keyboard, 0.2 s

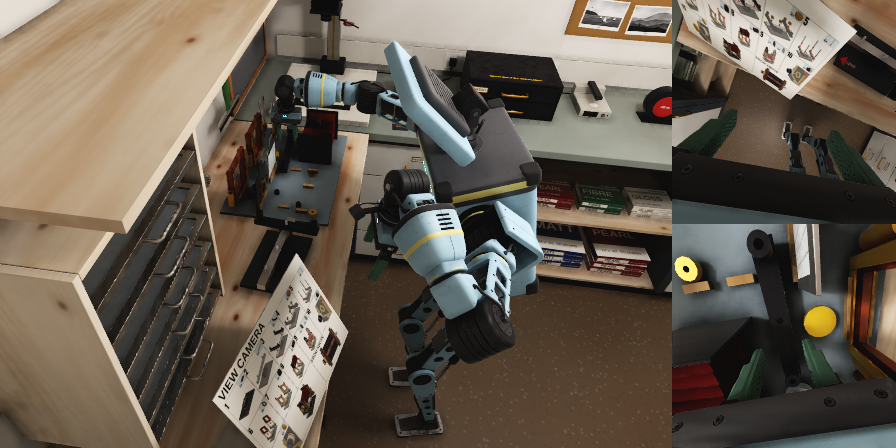R -153 1074 1651, 0 100 0, -100 0 6, 46. L 108 822 787, -26 97 -1, -4 0 100, 110. Base. Camera 1175, 2 68 73, 100 -3 0

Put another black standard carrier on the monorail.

R> f25
